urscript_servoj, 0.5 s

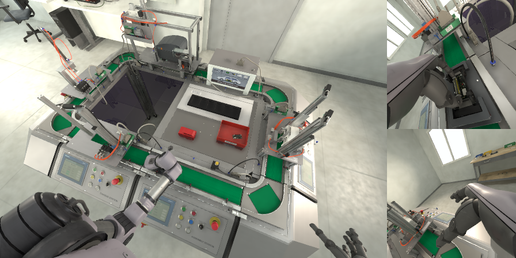R joints -28 32 127 -20 -43 123, 442 -377 299, 77 37 -51, 45 -89 3, 96, tips 15 -12 123, 26 105 124, 5 106 125, -16 106 122, -40 102 103. L joints -11 -1 90 -36 -96 115, 283 376 24, 0 3 -100, 40 -92 -3, 35, tips 15 -11 124, 23 -78 125, 5 -45 63, -12 -43 56, -28 -40 51. Torso joints 706. Base. Head 36 60. Camera 214 39 885, 41 29 -87, 59 -81 0
servoj([-0.4880, 0.5642, 2.2199, -0.3544, -0.7529, 2.1526]) # right
rq_move(0) # right
set_thumb([0.015, -0.012, 0.123]) # right
set_index([0.026, 0.105, 0.124]) # right
set_middle([0.005, 0.106, 0.125]) # right
set_ring([-0.016, 0.106, 0.122]) # right
set_little([-0.040, 0.102, 0.103]) # right
servoj([-0.1848, -0.0125, 1.5731, -0.6261, -1.6683, 2.0117]) # left
rq_move(161) # left
set_thumb([0.015, -0.011, 0.124]) # left
set_index([0.023, -0.078, 0.125]) # left
set_middle([0.005, -0.045, 0.063]) # left
set_ring([-0.012, -0.043, 0.056]) # left
set_little([-0.028, -0.040, 0.051]) # left
set_torso([0.706])
set_base([0.000, 0.000, 0.0000])
set_head([0.6249, 1.0465])

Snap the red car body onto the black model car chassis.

servoj([-0.4881, 0.5651, 2.2195, -0.3546, -0.7527, 2.1536]) # right
servoj([-0.1980, -0.0203, 1.7085, -0.6626, -1.7526, 1.9382]) # left
rq_move(163) # left
set_thumb([0.015, -0.012, 0.124]) # left
set_index([0.023, -0.080, 0.125]) # left
set_middle([0.005, -0.043, 0.073]) # left
set_ring([-0.012, -0.041, 0.064]) # left
set_little([-0.027, -0.038, 0.059]) # left
